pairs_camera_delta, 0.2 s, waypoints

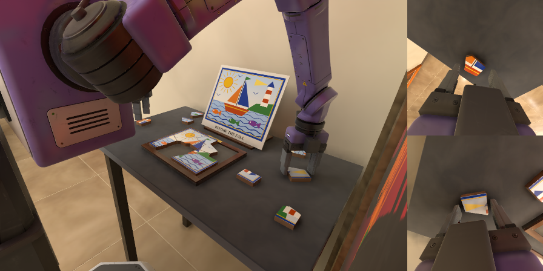R 269 95 629, -2 90 44, -100 0 -4, 70. L -259 -91 932, -2 90 44, -18 43 -89, 69. Base. Camera 1179, 2 -90 -44

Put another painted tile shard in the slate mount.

R: position x=+0 y=+2 z=+1 rotation rx=+0.0 ry=+0.0 rz=-0.1 grip=-22 | L: position x=+0 y=+0 z=+0 rotation rx=+0.0 ry=+0.2 rz=+0.0 | base forward=+0 left=+0 turn_left=+0.0
